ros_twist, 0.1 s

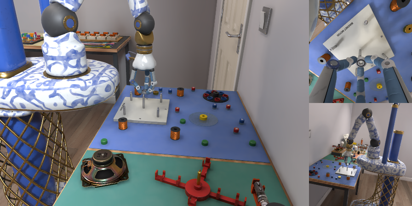R 320 100 97, 0 -1 -100, 91 42 -1, 22, tips 0 -18 146, 18 10 146, -16 10 146. Base. Camera 458 -787 471, -10 89 -44, 99 12 1

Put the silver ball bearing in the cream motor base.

twist: {linear: {x: -0.021, y: -0.008, z: -0.023}, angular: {x: 0.00, y: 0.00, z: 0.00}}
gripper: {position: 0.008}
thumb: {thumb_x: 0.000, thumb_y: 0.000, thumb_z: 0.000}
index: {index_x: 0.000, index_y: 0.000, index_z: 0.000}
middle: {middle_x: 0.000, middle_y: 0.000, middle_z: 0.000}
cmd_vel: {linear: {x: 0.000, y: 0.000}, angular: {z: 0.00}}
